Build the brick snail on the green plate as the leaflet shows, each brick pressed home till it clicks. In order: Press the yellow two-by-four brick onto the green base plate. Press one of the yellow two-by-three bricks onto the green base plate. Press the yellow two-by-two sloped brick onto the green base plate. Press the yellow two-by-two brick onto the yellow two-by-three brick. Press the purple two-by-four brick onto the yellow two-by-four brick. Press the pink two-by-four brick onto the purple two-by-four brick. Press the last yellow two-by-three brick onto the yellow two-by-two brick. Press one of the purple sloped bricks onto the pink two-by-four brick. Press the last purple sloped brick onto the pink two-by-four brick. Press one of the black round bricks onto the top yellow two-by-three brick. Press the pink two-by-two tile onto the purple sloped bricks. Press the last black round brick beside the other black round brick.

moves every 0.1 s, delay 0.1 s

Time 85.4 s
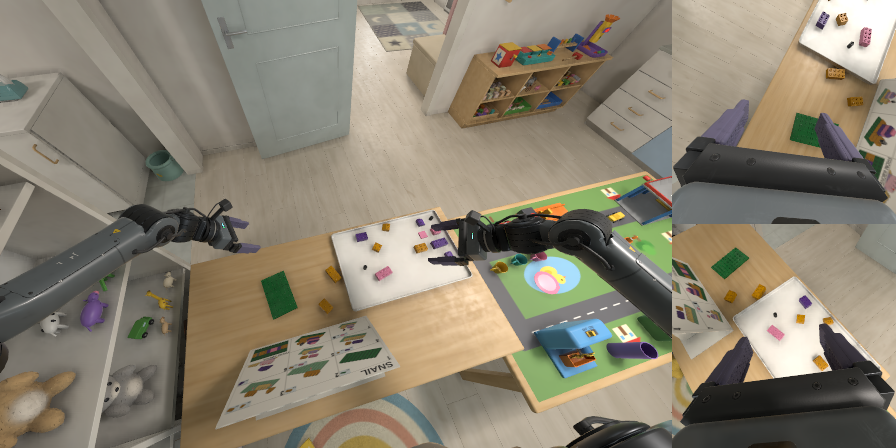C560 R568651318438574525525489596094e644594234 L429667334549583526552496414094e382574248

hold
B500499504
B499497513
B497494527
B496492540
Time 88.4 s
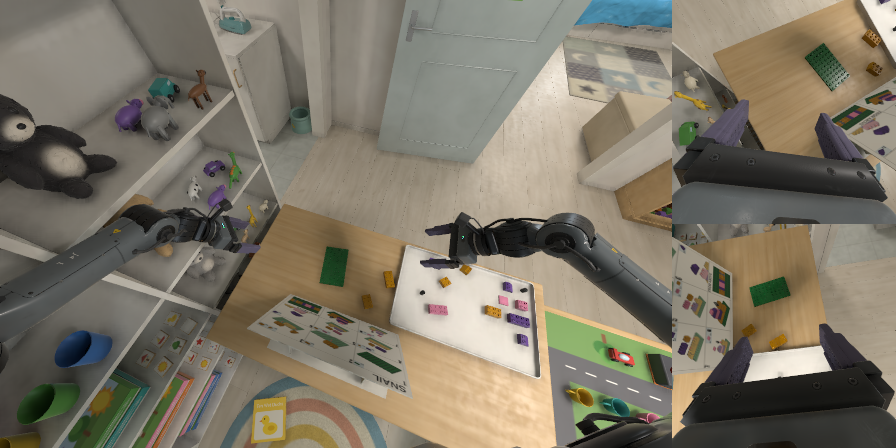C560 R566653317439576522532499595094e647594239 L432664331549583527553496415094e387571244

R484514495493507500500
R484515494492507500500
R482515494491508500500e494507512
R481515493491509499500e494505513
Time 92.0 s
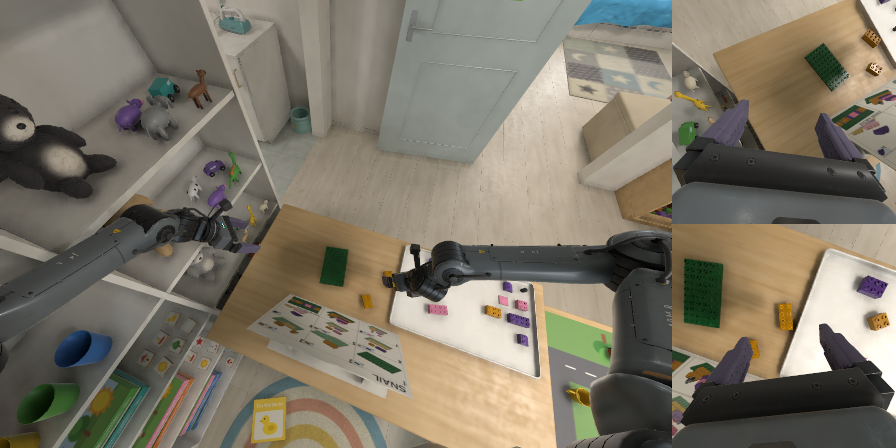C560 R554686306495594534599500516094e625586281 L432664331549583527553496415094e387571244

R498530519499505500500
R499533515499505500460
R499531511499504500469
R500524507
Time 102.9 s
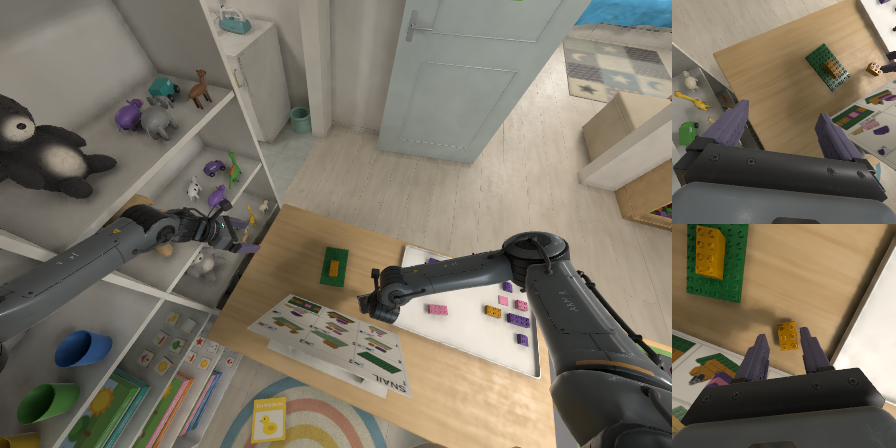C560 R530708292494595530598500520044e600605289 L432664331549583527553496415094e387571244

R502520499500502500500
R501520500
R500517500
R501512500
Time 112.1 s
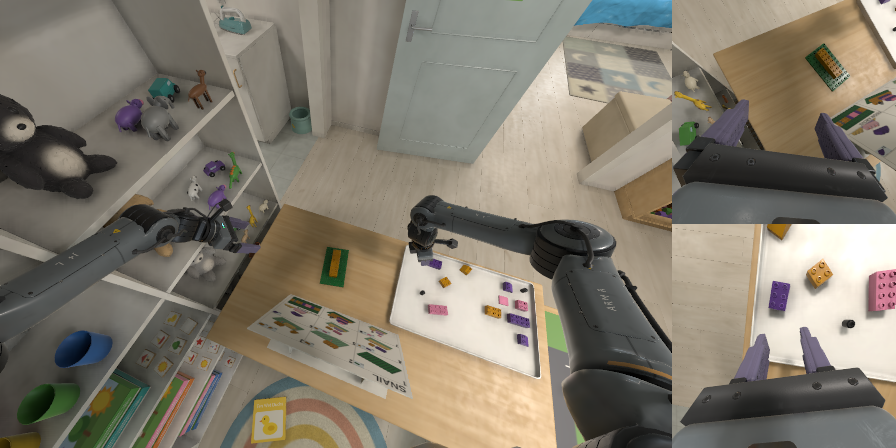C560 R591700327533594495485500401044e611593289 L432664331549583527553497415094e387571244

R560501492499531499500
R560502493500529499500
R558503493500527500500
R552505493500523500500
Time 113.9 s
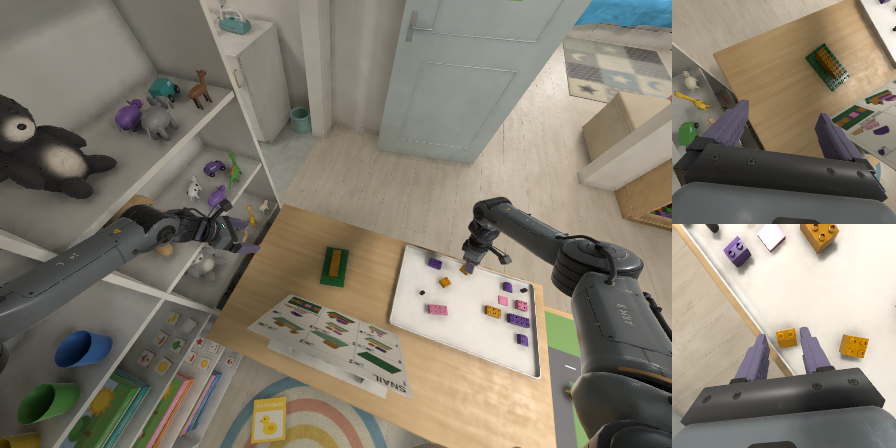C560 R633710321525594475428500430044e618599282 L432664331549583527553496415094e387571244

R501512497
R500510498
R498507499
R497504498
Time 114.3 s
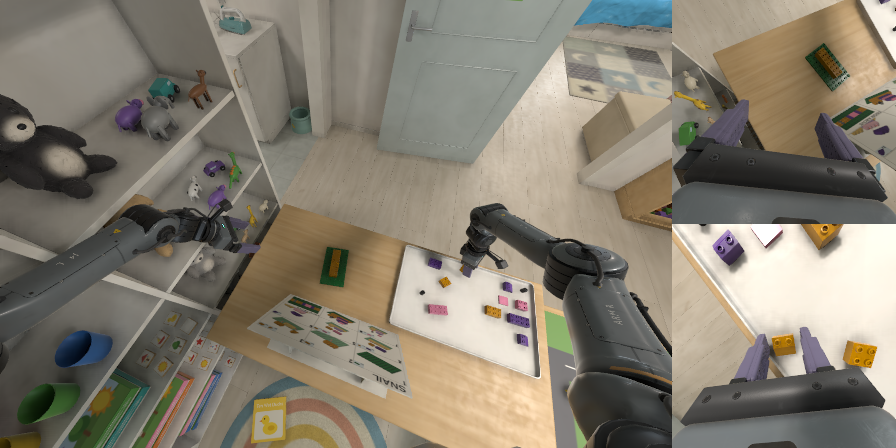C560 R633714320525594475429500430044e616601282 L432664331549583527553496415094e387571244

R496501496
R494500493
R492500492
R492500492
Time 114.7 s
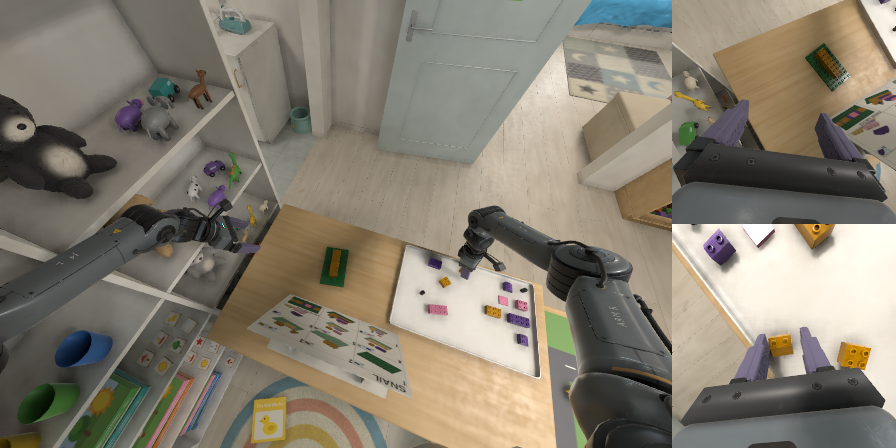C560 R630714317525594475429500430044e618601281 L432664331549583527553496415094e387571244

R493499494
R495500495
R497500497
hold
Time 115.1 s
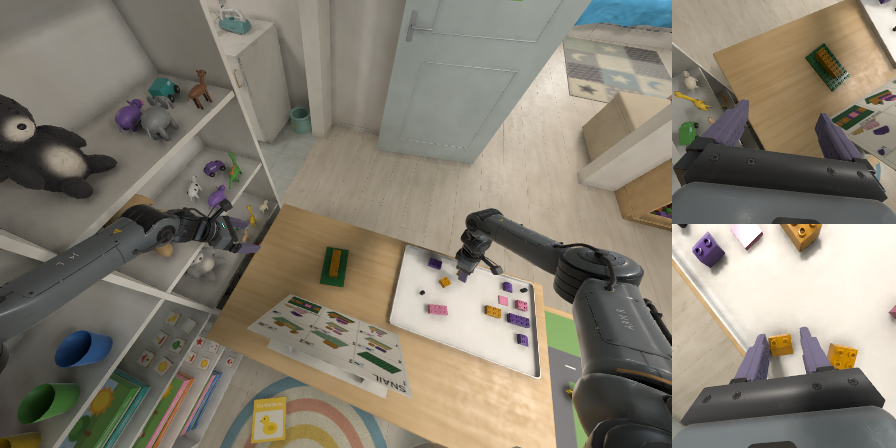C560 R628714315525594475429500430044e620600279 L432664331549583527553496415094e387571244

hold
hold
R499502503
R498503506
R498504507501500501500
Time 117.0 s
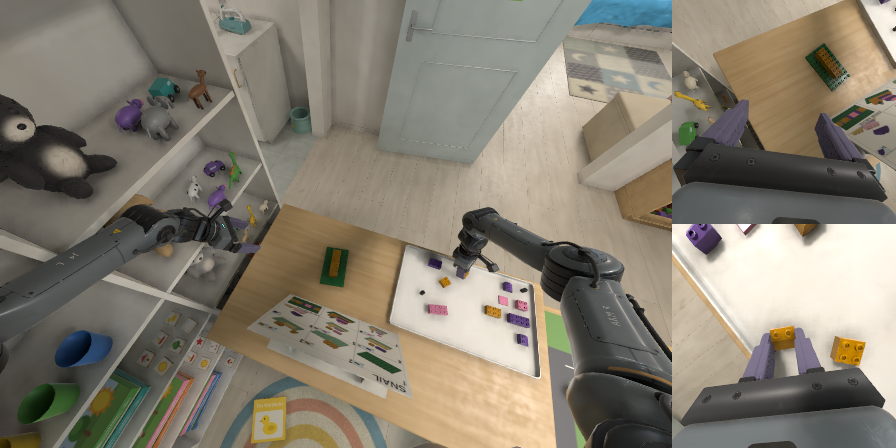C560 R627717318524594475428500430030e616602281 L432664331549583527553496415094e387571244

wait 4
R500488500e508489500
R497477500500499500500
R485475499500493500500
R469481497500486500500
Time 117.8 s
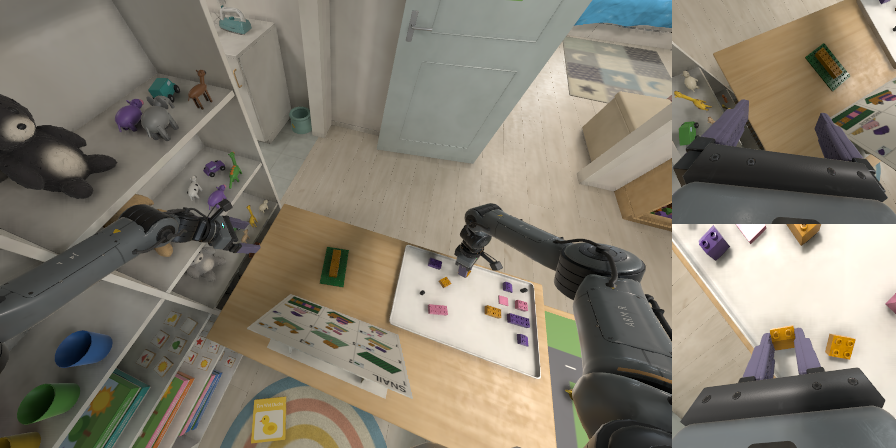C560 R625709318525594477432500427030e621597280 L432664332549583527553496415094e387571244

R453487496499480500500
R445491497499475500500
R440494497500471500500
R440495496500470500500e481502514
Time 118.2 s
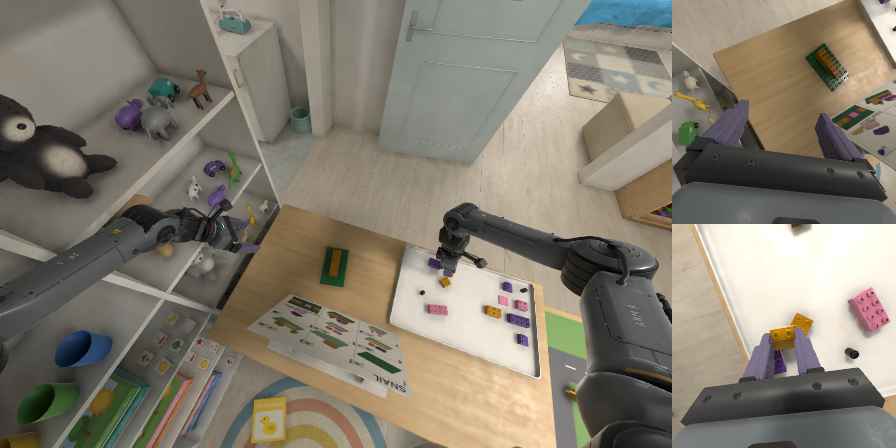C560 R602704317532594487463500407030e619595283 L432664331549583527553496415094e387571244

R439497497500469500500e474498520
R438497498500468500500e467494524
R438498497500467500500e464495523
R439498497499466500500e463499519
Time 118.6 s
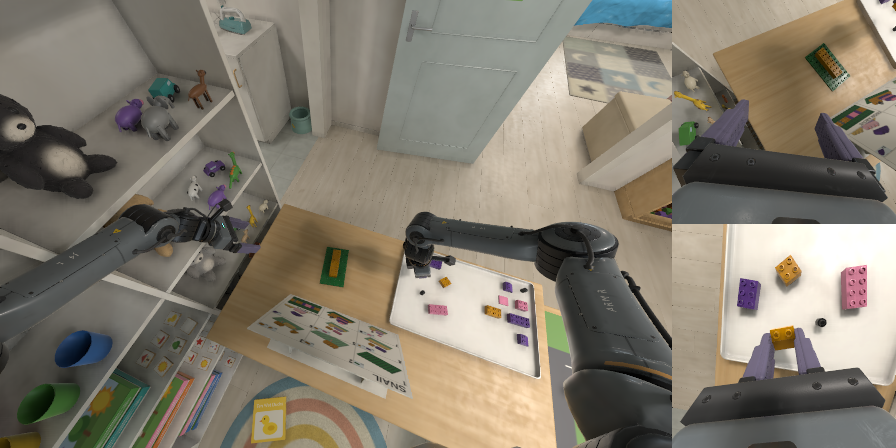C560 R574703315534594504511500401030e605594292 L432664331549583527553496415094e387571244

R439499496499466500500e462504515
R438500497500467500500e461505513
R437501496501467500500e459505511
R437500496500467500500e459503509
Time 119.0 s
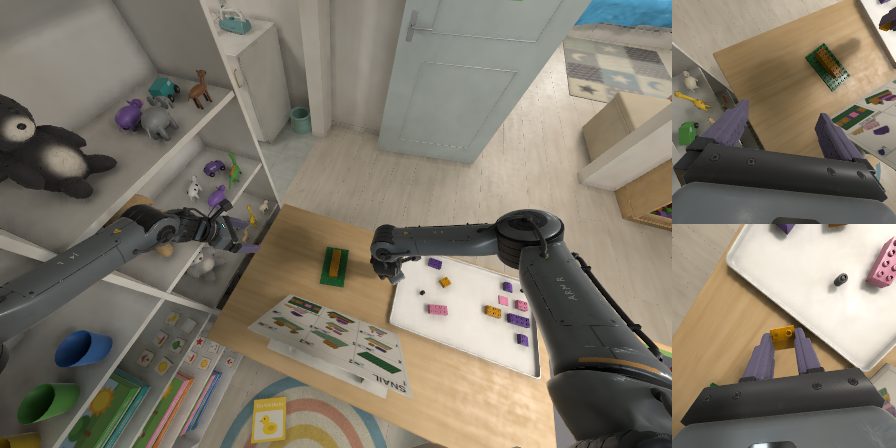C560 R547703313528594520559500419030e588596298 L431664331549583527553496415094e387571244

R436501497500468501500e458503506
R437503497500469501500
R437504495500471500500
R438505494500473500500
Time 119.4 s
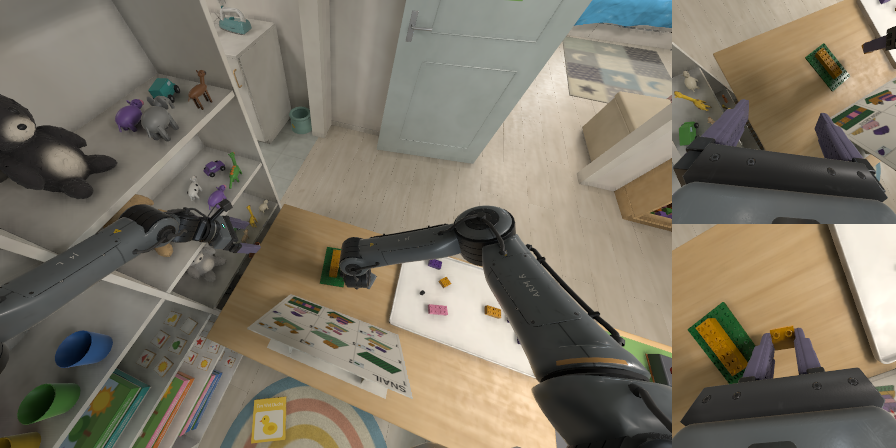C560 R519704311516594530589500455030e569597299 L432664331549583527553496415094e387571244

R445506495500476501500
R455508496500481501500
R469509497500488500500
R481508498500494500500
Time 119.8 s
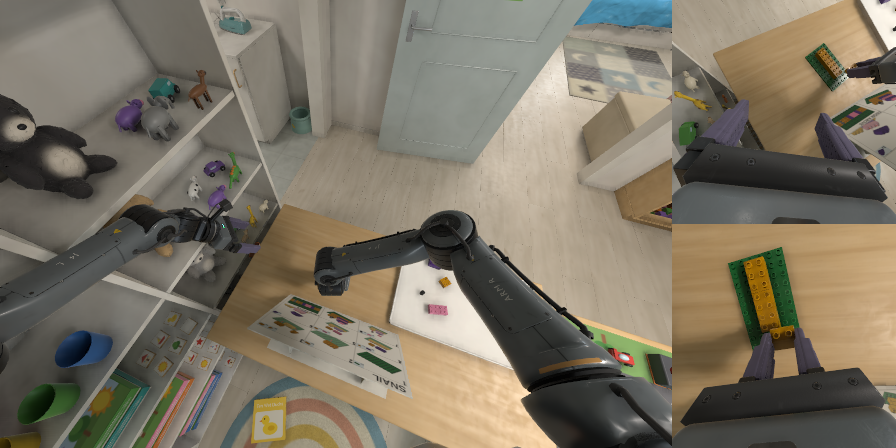C560 R499707309507594534598500482030e555600297 L432664331549583527553496415094e387571245

R491506500
R498503500500499501500
R500501500
hold
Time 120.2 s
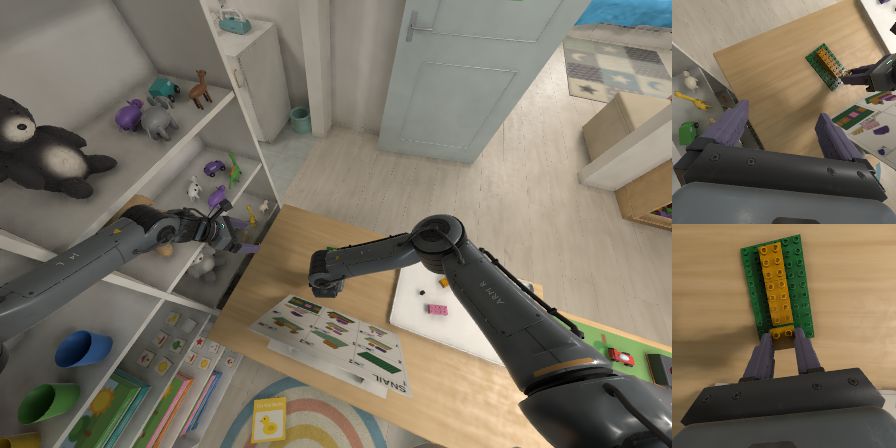C560 R497709309505594534599500484030e554600297 L432664331549583527553496415094e387571244

hold
hold
R500504500
R500507500
R500509500
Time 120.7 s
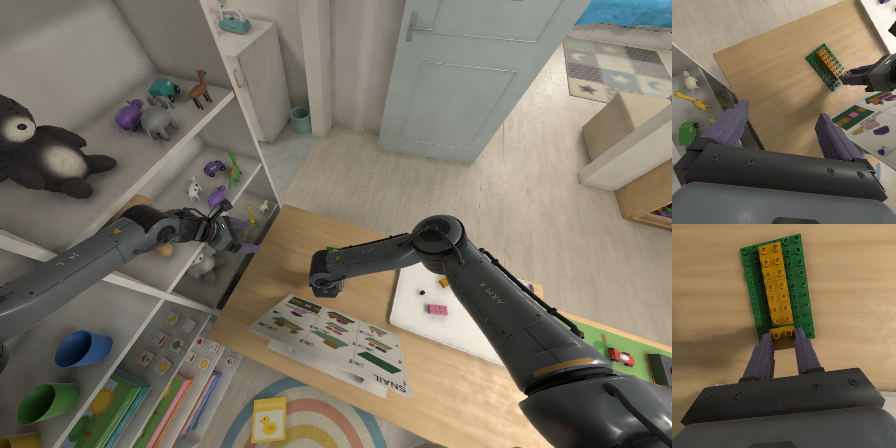C560 R497711309505594534599500484030e553601296 L432664331549583527553496415094e387571244

R500509500
R500508501
R501506501
R501503501
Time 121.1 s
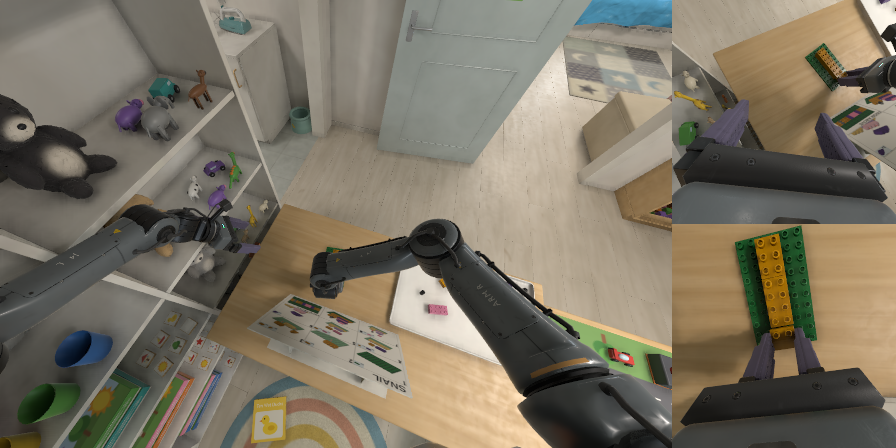C560 R497714310505594534599500484030e553603295 L431664331549583527553496415094e387571244

R500502501
hold
hold
hold
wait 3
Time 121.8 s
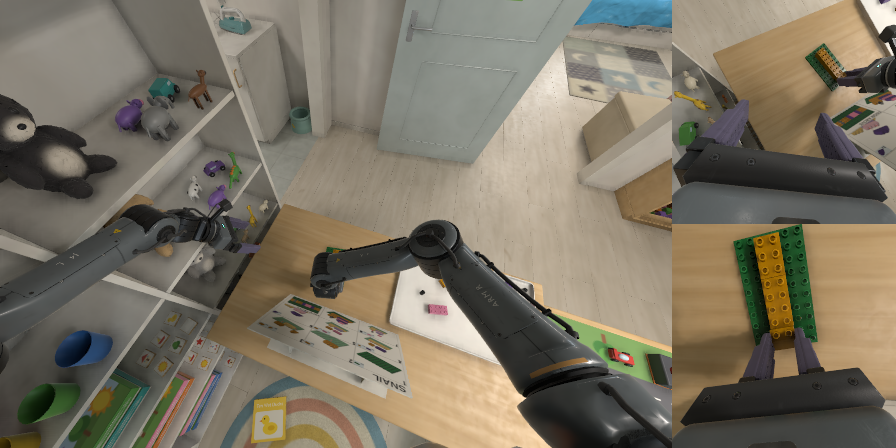C560 R497714310505594534599501484030e553603295 L432664331549583527553496415094e387571244

R501501500
hold
R501502500
R500502500
R500502499
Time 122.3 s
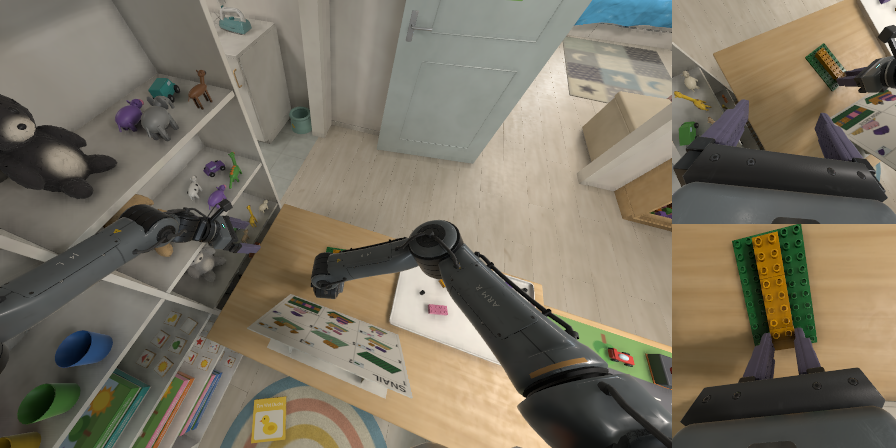C560 R497715310505594534599500484030e553604295 L432664331549583527553496415094e387571244

R500504499
R500506499
R500506499
R500506499
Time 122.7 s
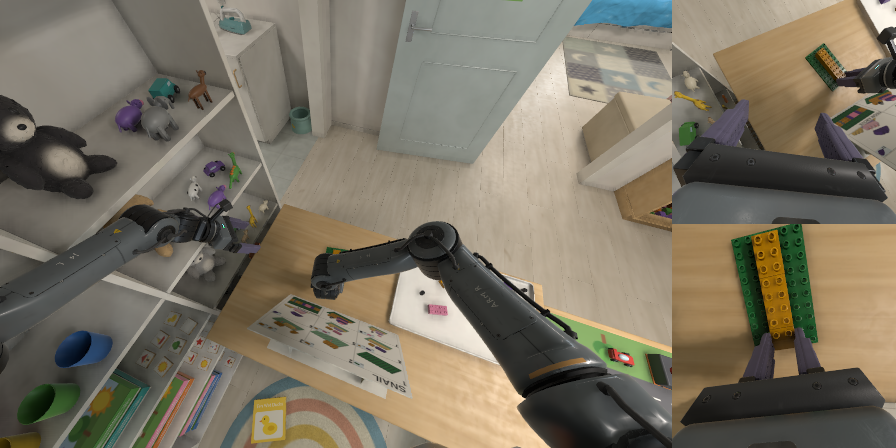C560 R497716310505594534599500484030e552604295 L432664331549583527553496415094e387571244

R500506499
R501507498500500500500
hold
hold
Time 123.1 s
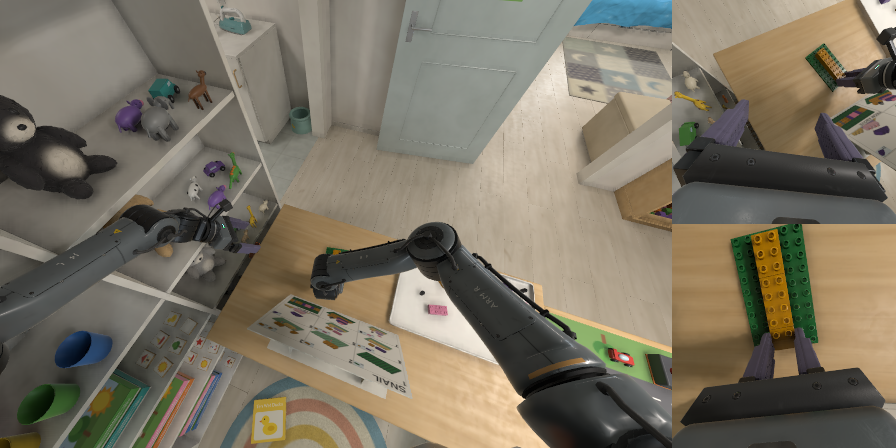C560 R497716310505594535599500484030e552605294 L431664332549583527553497415094e387571244

R500500499
R500500499499500500510
hold
hold
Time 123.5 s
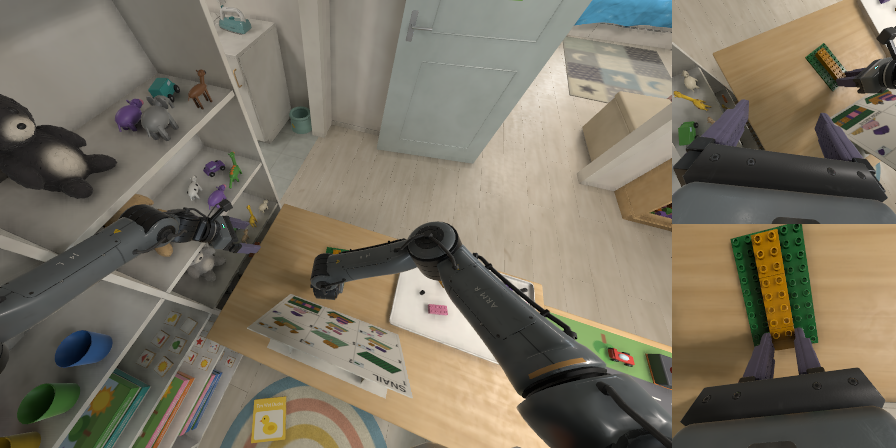C560 R497716310505594534599500484030e552604295 L432664331549583527553496415094e387571245

hold
R500500500
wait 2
R500487500500500500504
R504476500500499500500
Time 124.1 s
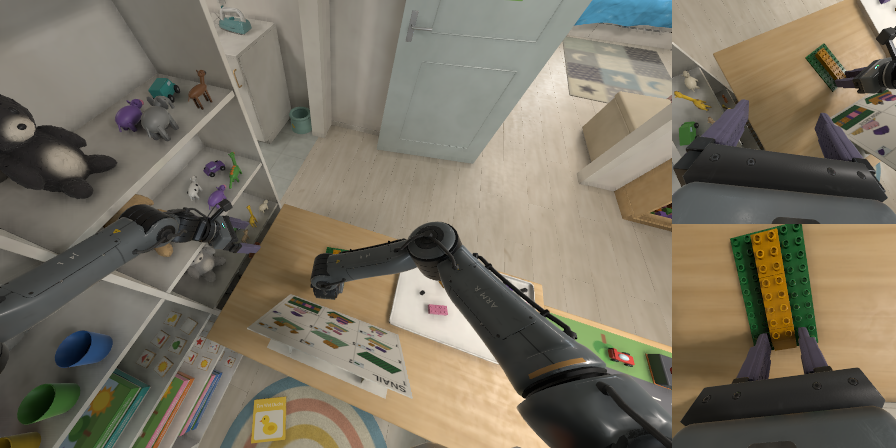C560 R497716310506594534599500484045e553603295 L431664331549583527553496415094e387571244

R522476501500497500500
R543481501500495500500
R558487500500492500500
R562490500499491500500e562475506
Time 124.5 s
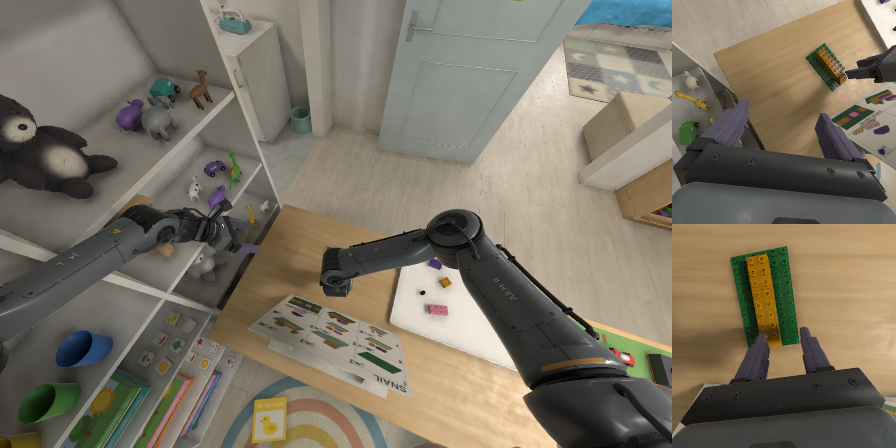C560 R510706310503594534600500490044e571595300 L432664331549583527553496415094e387571244

R564493500499490500500
R563494500499490500500e573485487
R564496498499490500500e579492475
R565497498500489500500e580493464
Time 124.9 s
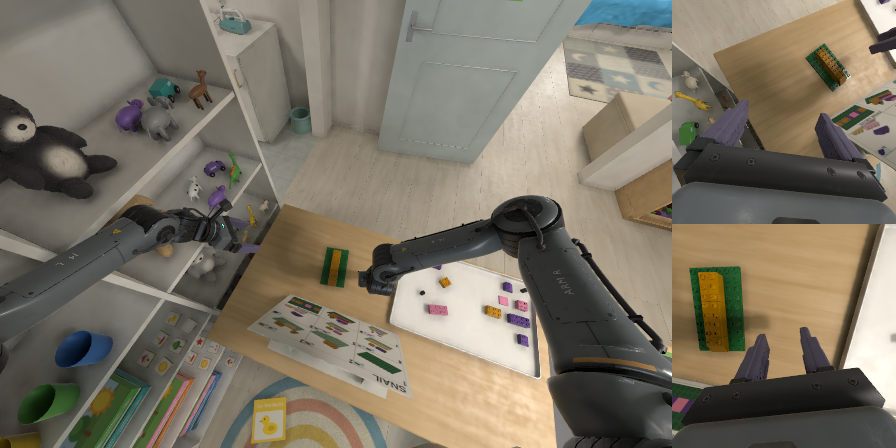C560 R538702310498594533600500505044e602588295 L432664331549583527553497415094e387571244

R565497500500489500500e574491457
R564497500500489500500e565490452
R564498500500489500500e554487452
R564500499499489500500e544485454
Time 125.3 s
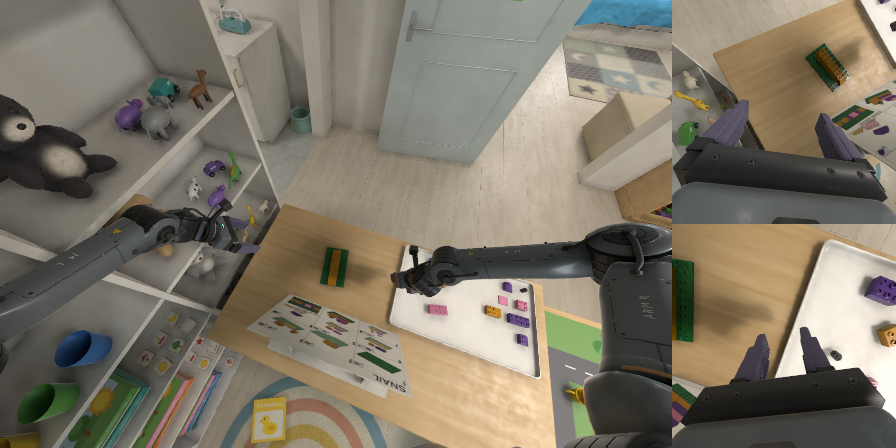C560 R563701310494594533598500519044e625585281 L432664331549583527553496415094e387571244

R564502500499490500500e536488455
R563503500500490500500
R558505500500492500500
R548507500500494500500
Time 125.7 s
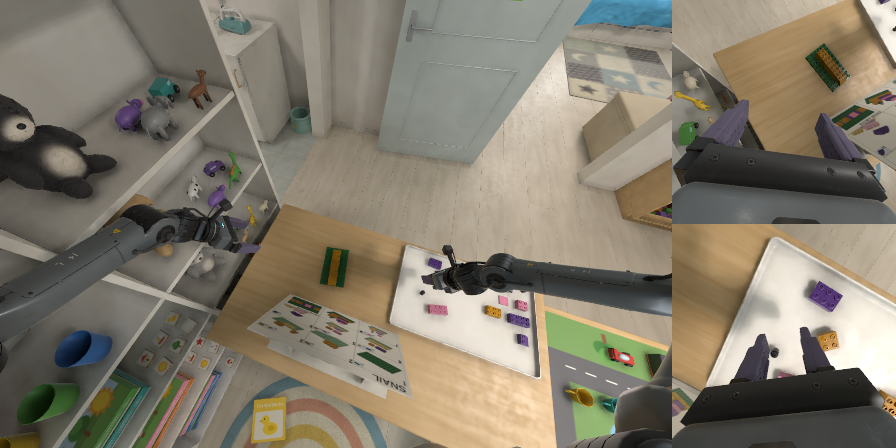C560 R594702310489595530593500536044e644578259 L432664331549583527553496415094e387571244

R533509500500496500500
R520509500500497500500
R509507500
R503504500
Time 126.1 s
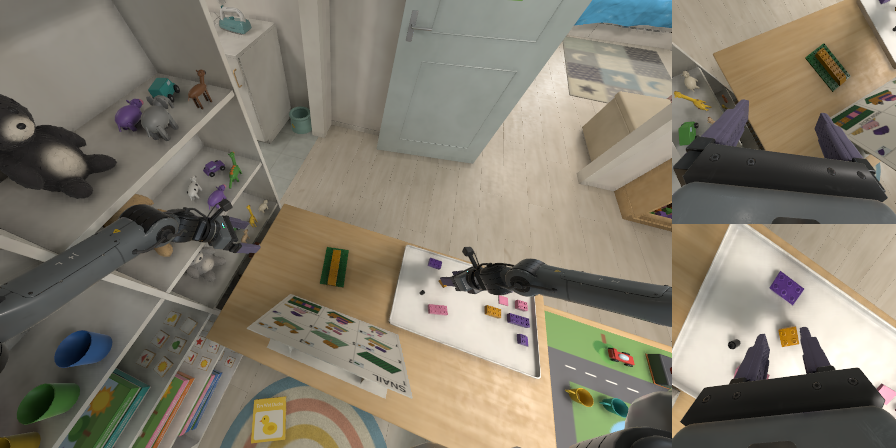C560 R607705310487595529591500541044e645578256 L431664331549583527553496415094e387571244

hold
hold
hold
R500508500
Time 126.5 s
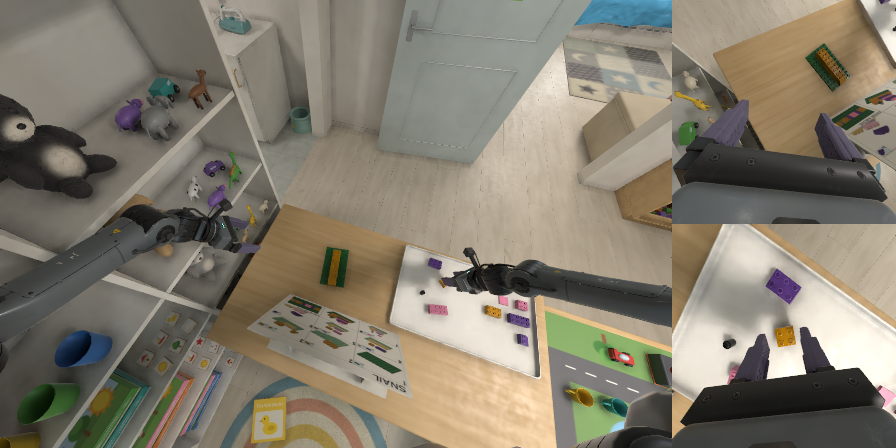C560 R607706310487595529591500541044e645578256 L432664331549583527553496415094e387571244

R500516500
R500520500
R500520500
R500517500
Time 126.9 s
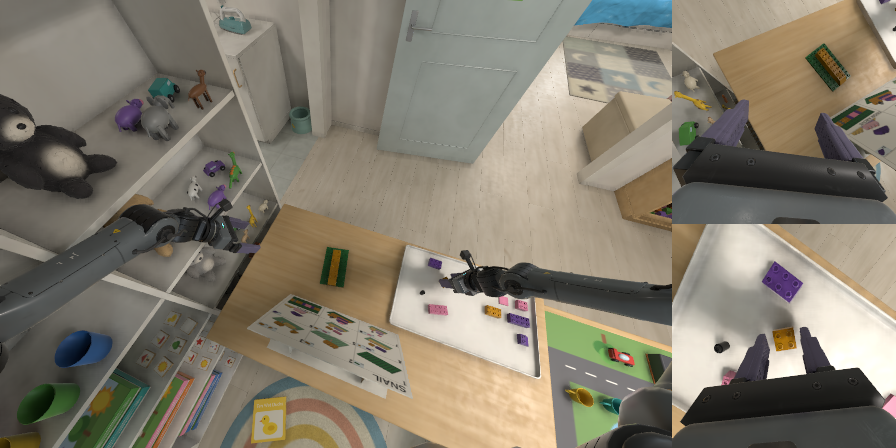C560 R607714310486595529591500541044e642582261 L432664331549583527553496415094e387571244

R500512500
R500506500
R500502500500499500500
hold
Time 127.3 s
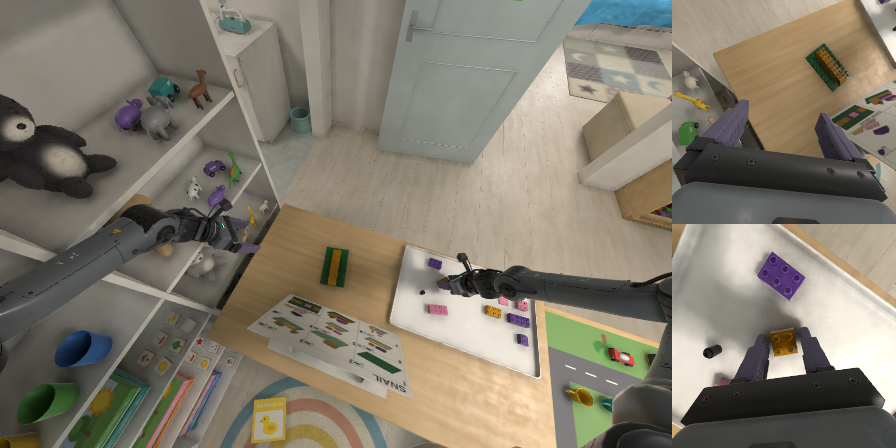C560 R607717310486595529591500542044e640584263 L432664331549583527553496415094e387571244

hold
R500500500500500500460
R500500500500500500460
R500500500500500500460
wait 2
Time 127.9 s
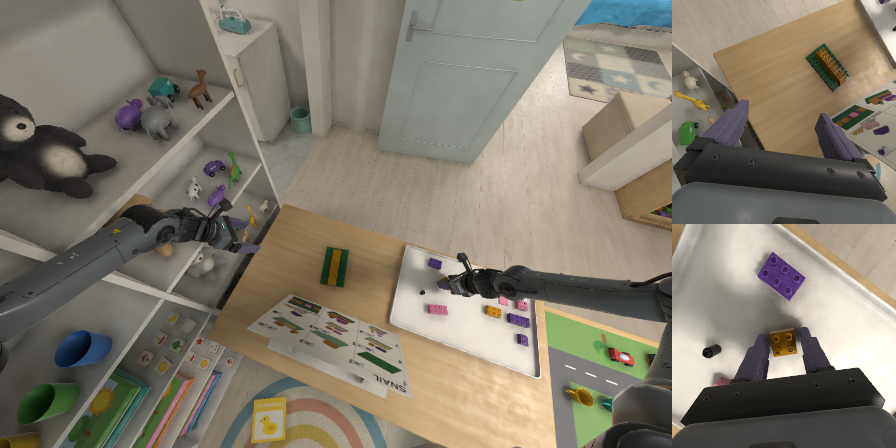C560 R607717310486595529591500542031e640584263 L432664331549583527553496415094e387571244

R500500500500500500469
hold
hold
R500487500
R497475501500501500500
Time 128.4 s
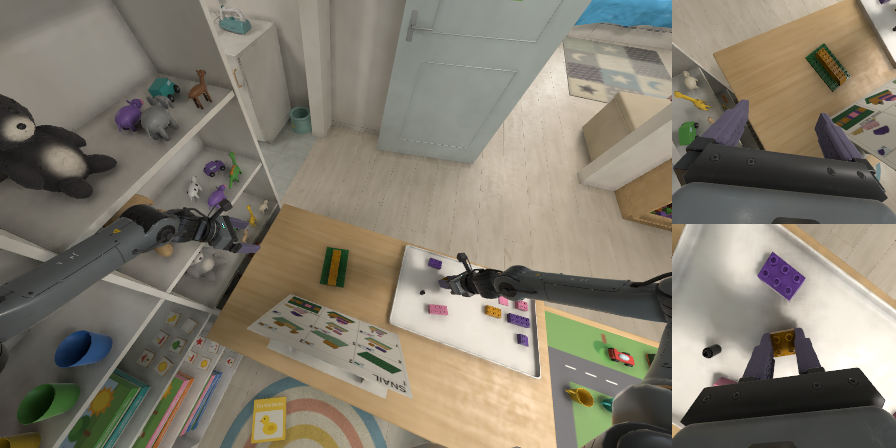C560 R607715310486595529591500542031e641583262 L431664331549583527553496415094e387571244

R482473505500503500500
R462477510500506500500
R446482515500508500500
R440488517500509500500
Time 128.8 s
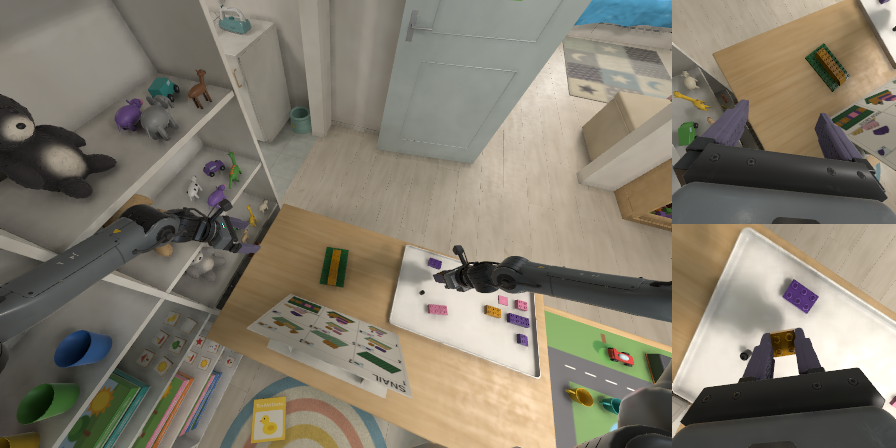C560 R593705314489595531594500534031e641581263 L431664331549583527553496415094e387571244

R438491518500509500500
R438492517500510500500
R438494517500511500500
R438495517500511500500
